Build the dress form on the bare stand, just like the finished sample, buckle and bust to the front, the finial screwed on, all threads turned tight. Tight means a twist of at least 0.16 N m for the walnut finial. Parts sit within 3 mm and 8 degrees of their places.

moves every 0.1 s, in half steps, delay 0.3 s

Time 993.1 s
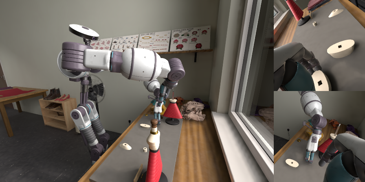C515 R536567434473596512540500592032t521522653i522594655m509555593e435499389 L539637499500600500516500599068t522488653i530399654m505400655e505540620

L501432521500480500500e504440537
L504416529500472500500e504424548
L507410532499466502500e500416551
L510410534499462502500
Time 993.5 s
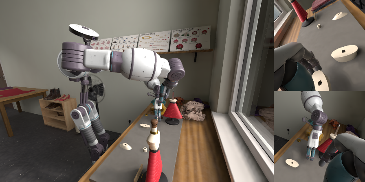C515 R536567434473596512540500592032t521522653i522594655m509555593e435499389 L540629500500600500511500599068t522488653i530399654m505400655e507533624

L513414533500462500500
L514420531502462501500
L517424530502462501500
L519424529500462500500
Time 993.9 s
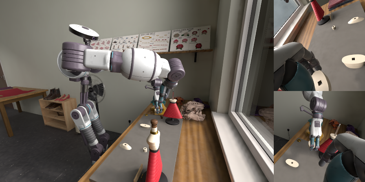C515 R536567434473596512540500592032t521522653i522594655m509555593e435499389 L541611507500600500488500599068t522488653i530399654m505400655e507517634

L522426528500462500500e488448530
L525426527500462500500e489452523
L528426525500462500500e490456517
L532428522502462501500e492462512
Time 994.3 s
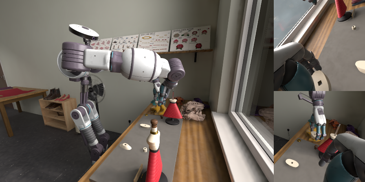C515 R536567434473596512540500592032t521522653i522594655m509555593e435499389 L545595513500600500462500593068t521488653i530399654m505400655e504504642

L537428520502462501500e493462505
L543428516500462500500t502489500i499508500e496462498
L552426512501462498500
L560432504503462499500
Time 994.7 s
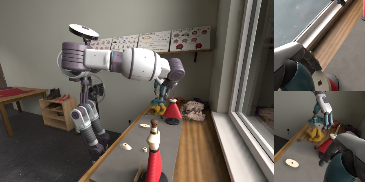C515 R536567434473596512540500592032t521522653i522594655m509555593e435499389 L550580518500600500439500579068t521488653i530399654m505400655e502495646

L570436493503464499500
L571450481501468498500e513472449
L562472472501476498500e516482443
L545492471501484498500e515492450
